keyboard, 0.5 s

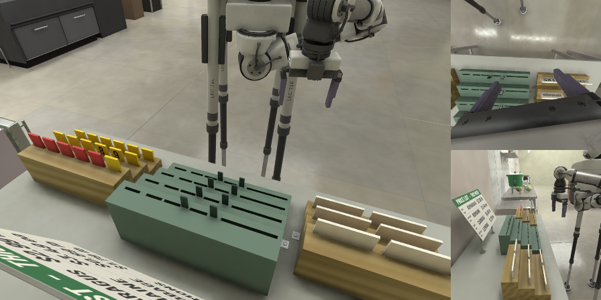R 209 337 608, 0 100 0, 100 0 -8, 110. Base. Camera 623, 1 64 77, 100 -1 0

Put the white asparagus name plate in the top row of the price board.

B 31 -31 2.0
